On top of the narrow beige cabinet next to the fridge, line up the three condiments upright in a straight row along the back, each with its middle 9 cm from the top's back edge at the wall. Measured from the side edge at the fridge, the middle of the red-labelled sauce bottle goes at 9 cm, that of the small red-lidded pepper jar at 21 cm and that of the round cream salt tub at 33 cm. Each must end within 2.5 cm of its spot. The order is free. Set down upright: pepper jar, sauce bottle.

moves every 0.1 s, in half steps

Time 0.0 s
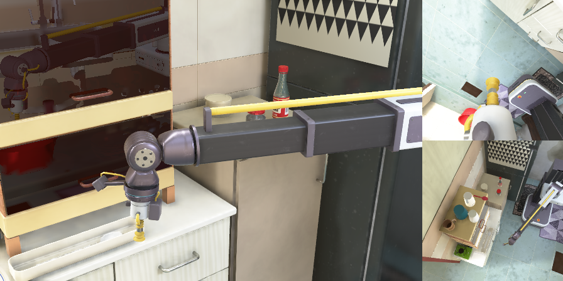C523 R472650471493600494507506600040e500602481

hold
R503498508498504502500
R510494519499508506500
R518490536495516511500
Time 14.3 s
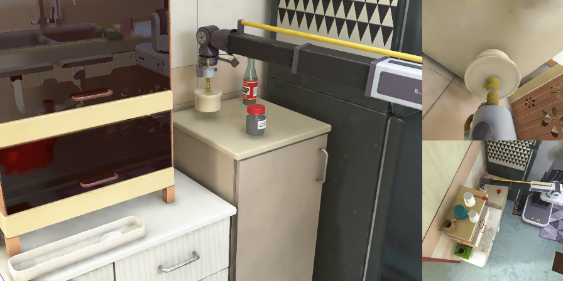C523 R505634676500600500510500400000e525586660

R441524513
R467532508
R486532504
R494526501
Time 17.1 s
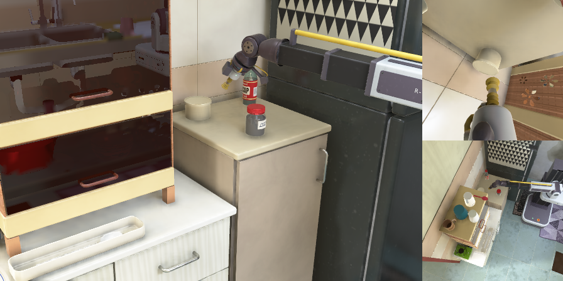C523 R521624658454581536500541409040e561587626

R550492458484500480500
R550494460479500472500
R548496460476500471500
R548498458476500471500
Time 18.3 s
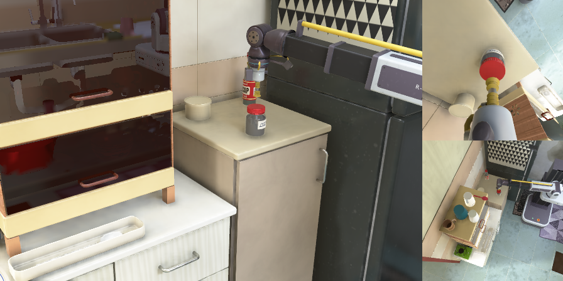C523 R545625638500600500510500400040e564580622

hold
R500500500
hold
R498506500500500500460
R498520500
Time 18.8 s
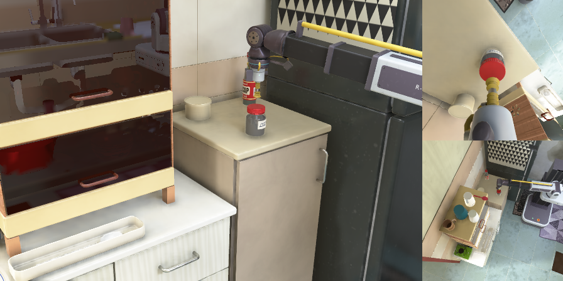C523 R545626638500600500510500400040e564580623

R500530502
R500532502
R500528500
R500522498
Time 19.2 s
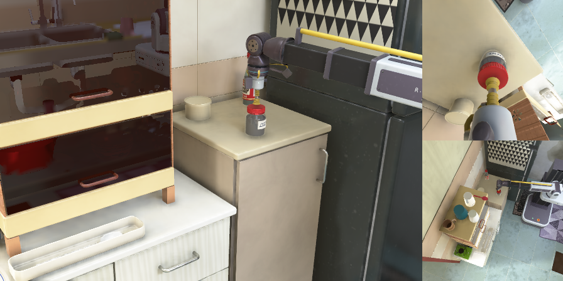C523 R545632638500600500510500400000e564585623

R500516500
R500512500
R500506500
hold
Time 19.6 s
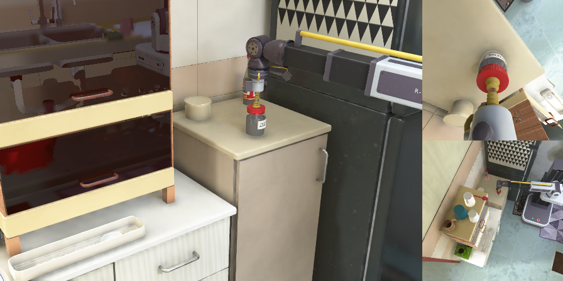C523 R545634638500600500510500400000e564587623

hold
R498488502
R497474508
R491462525
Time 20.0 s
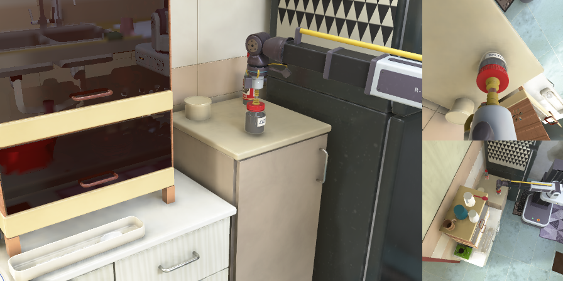C523 R544631639500600500510500400000e564585623

R483460544
R472468570
R464478589
R459488599
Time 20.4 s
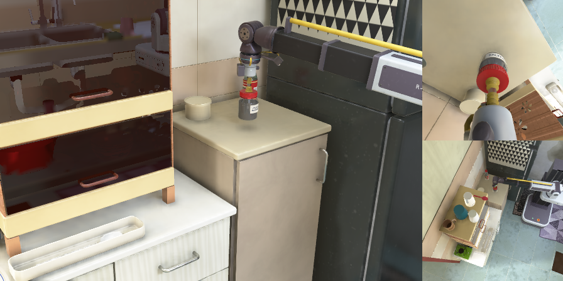C523 R538625655500600500510500400000e558580636

R459494599
R461496599
R461498599
R459502599
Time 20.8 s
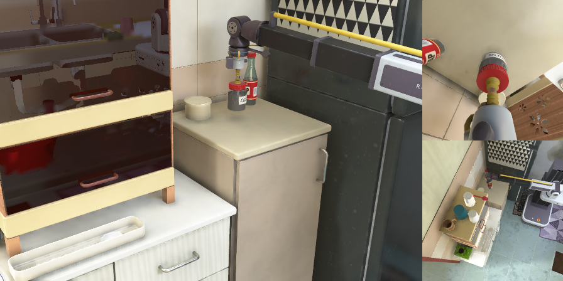C523 R530625675500600500510500400000e549579656

R461506599
R464512591
R469516578
R476522557
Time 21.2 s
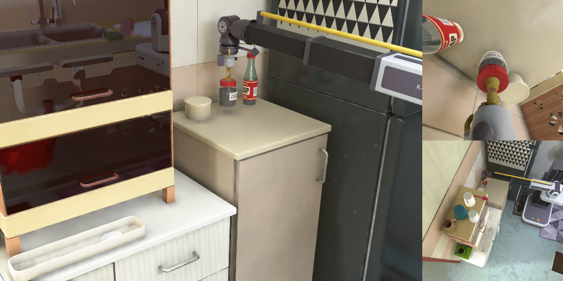C523 R523628693500600500510500400000e541581674

R484526536
R492526517
R497522506
R500516502
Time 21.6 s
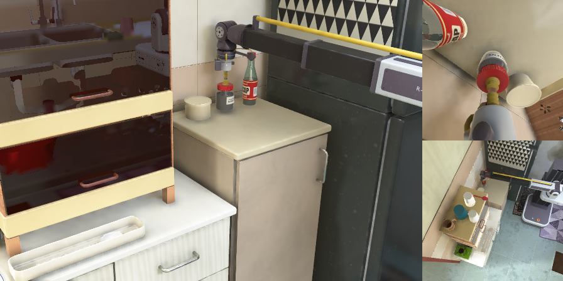C523 R521633697500600500510500400000e538586679

R500510500
hold
hold
R500502500500500500530
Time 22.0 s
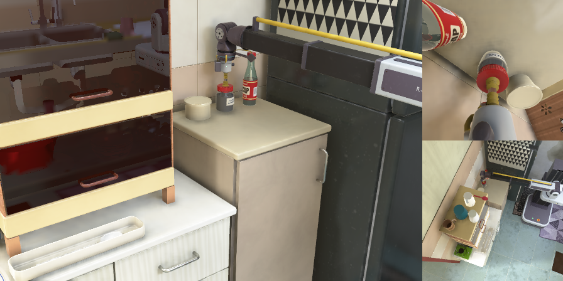C523 R521634697500600500510500400000e538587679

hold
hold
hold
hold
hold
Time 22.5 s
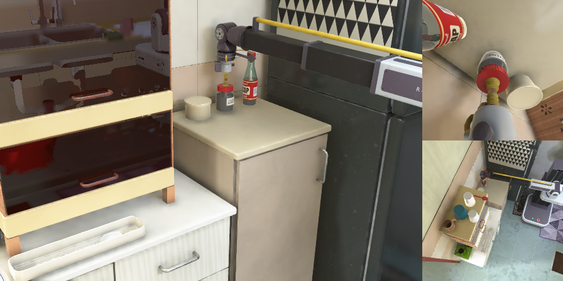C523 R521634697500600500510500400040e538587679

R500494500
R502482498502500502500
R504466496507500505500
R507454489514500513500
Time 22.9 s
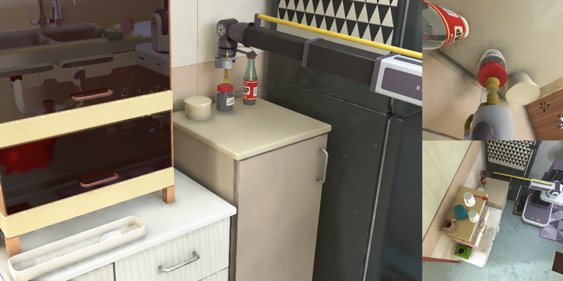C523 R521631696498600502510502401040e540584677

R514450480518500520500
R523446471523500524500
R530444462527500525500
R535450454527500525500
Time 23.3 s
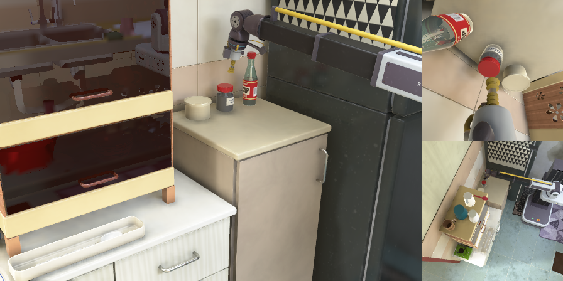C523 R526618690481596520508522403040e551576665

R538458449527500527500
R540466447527500527500
R540472447527500527500
R538476449525500525500
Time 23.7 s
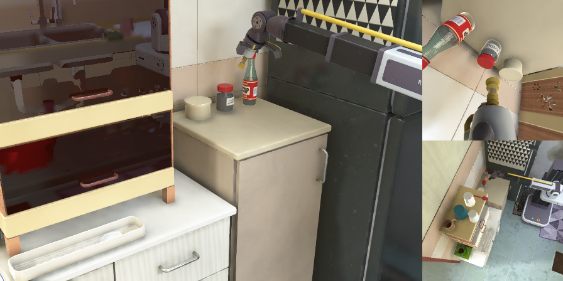C523 R534612680465587535503539408040e568574645

R533482456521500522500
R524488467514500515500
R516492480509500509500
hold
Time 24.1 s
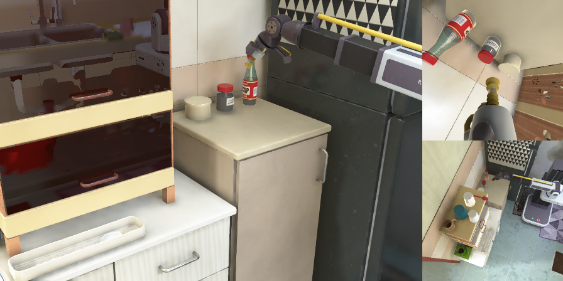C523 R539609673455577545497549413040e578575634

hold
hold
hold
hold
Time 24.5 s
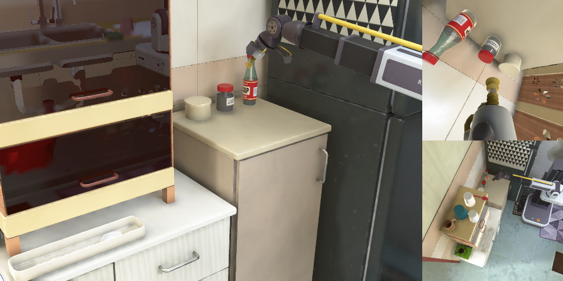C523 R539609673455577545497549413040e578575633

hold
hold
hold
hold
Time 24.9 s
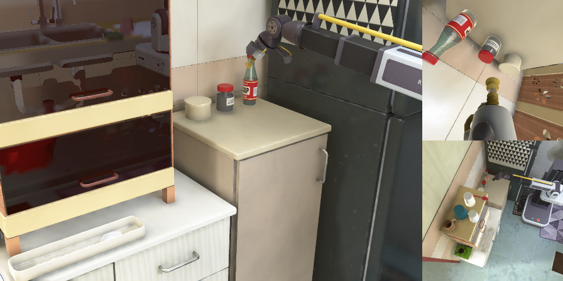C523 R539609673455577545497549413040e578575633

hold
hold
hold
hold
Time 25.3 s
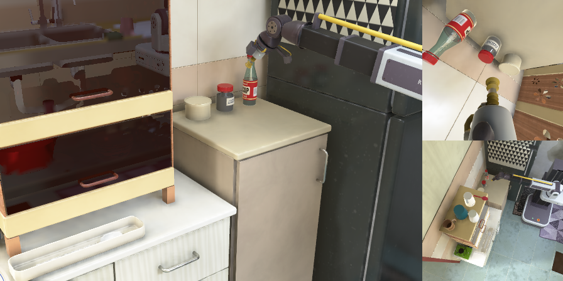C523 R539609673455577545497549413040e578575633

done
